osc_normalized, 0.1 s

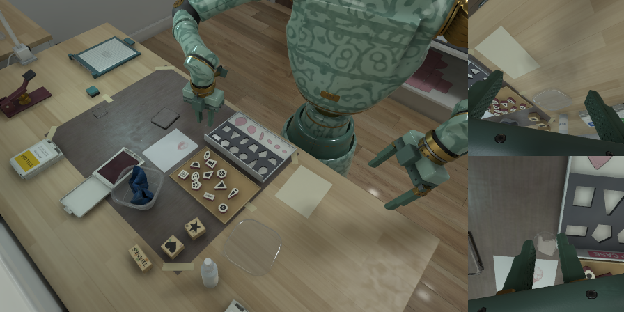R 394 -315 56, 2 0 -100, -6 100 -1, 27. L 467 196 177, 21 -36 -91, 86 50 0, 100. Base. Camera 951 60 753, -54 -26 -80, -46 89 2

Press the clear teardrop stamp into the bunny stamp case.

[-0.087, 0.140, 0.001, 0.001, -0.003, -0.016, 0.56, 0.000, 0.000, 0.000, 0.000, 0.000, 0.000, -0.82, 0.000, 0.000, 0.000]
